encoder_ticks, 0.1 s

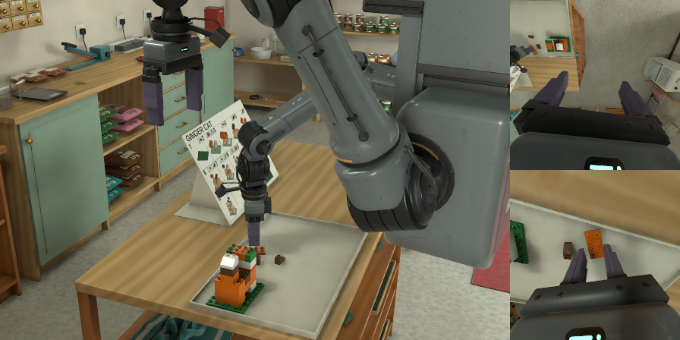R joints 95 23 -128 79 -56 11 -68, 549 -199 51, 0 0 -100, 58 -81 0, 33. L joints 161 23 -138 96 -81 60 139, 440 230 533, 0 0 -100, 0 100 0, 94. Torso joints 777. Base. Camera -202 997 831, 49 -78 -38, -85 -53 0
3129,2310,595,2950,1414,2171,1278,33,3884,2311,479,3140,1126,2733,3627,94,777,0,0,2048

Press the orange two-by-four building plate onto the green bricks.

3127,2310,595,2949,1415,2170,1278,33,3884,2311,479,3140,1126,2733,3627,94,777,0,0,2048
